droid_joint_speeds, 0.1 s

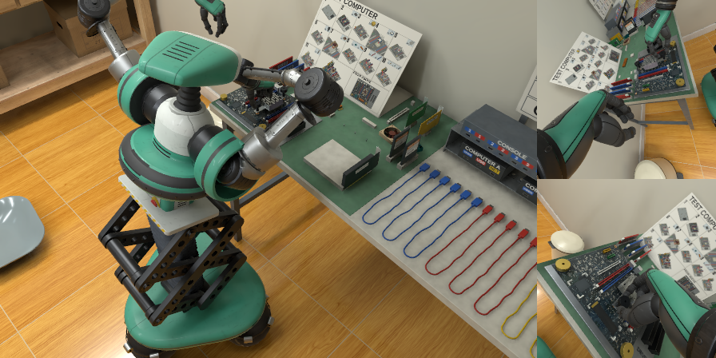R joints 150 21 -107 128 84 -62 90, 397 64 917, 0 0 -100, 93 36 0, 8, tips 15 32 124, 15 66 125, 7 44 63, -10 41 57, -21 41 51. L joints 28 126 -7 100 158 -70 -63, 455 364 1025, 1 0 -100, -49 87 0, 13, tips 15 -33 125, 24 -61 126, 7 -61 126, -10 -41 66, -21 -39 59. Torso joints 128. Base. Camera -416 -951 1964, 44 51 -74, 76 -65 -1

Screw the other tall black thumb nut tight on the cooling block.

[-0.20, -0.75, 0.23, -0.61, 0.53, -1.32, 1.73, 1.00, 0.002, 0.022, -0.004, 0.003, -0.017, -0.004, 0.000, 0.000, 0.000, 0.006, 0.010, -0.008, 0.000, 0.000, 0.000, 0.01, -0.01, -0.02, 0.02, -0.01, 0.02, 0.00, 0.86, 0.000, 0.000, 0.000, 0.000, 0.000, 0.000, 0.000, 0.000, 0.000, 0.000, 0.000, 0.000, 0.000, 0.000, 0.000, 0.006, 0.000, 0.000, 0.00]
